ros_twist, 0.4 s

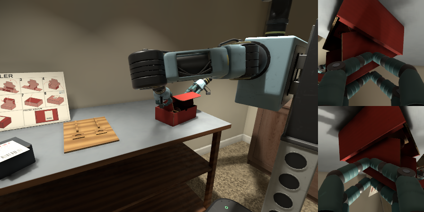R 482 -97 129, 37 66 -65, -77 61 19, 0, tips 19 -8 130, 19 5 129, -19 5 130, -19 -8 130. L 484 108 129, 35 -67 -65, 78 59 -19, 0, tips 18 9 130, 19 -4 129, -19 -8 130, -19 5 130. Base. Camera -123 757 385, 68 -67 -30, -70 -72 2

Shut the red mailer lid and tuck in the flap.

right_twist: {linear: {x: -0.018, y: -0.008, z: 0.130}, angular: {x: -0.55, y: -0.03, z: 0.36}}
right_gripper: {position: 0.000}
right_thumb: {thumb_x: 0.000, thumb_y: 0.000, thumb_z: 0.000}
right_index: {index_x: 0.000, index_y: 0.000, index_z: 0.000}
right_middle: {middle_x: 0.000, middle_y: 0.000, middle_z: 0.000}
right_ring: {ring_x: 0.000, ring_y: 0.000, ring_z: 0.000}
left_twist: {linear: {x: -0.001, y: 0.008, z: 0.000}, angular: {x: 0.01, y: -0.02, z: 0.01}}
left_gripper: {position: 0.000}
left_thumb: {thumb_x: 0.000, thumb_y: 0.000, thumb_z: 0.000}
left_index: {index_x: 0.000, index_y: 0.000, index_z: 0.000}
left_middle: {middle_x: 0.000, middle_y: 0.000, middle_z: 0.000}
left_ring: {ring_x: 0.000, ring_y: 0.000, ring_z: 0.000}
cmd_vel: {linear: {x: 0.000, y: 0.000}, angular: {z: 0.000}}
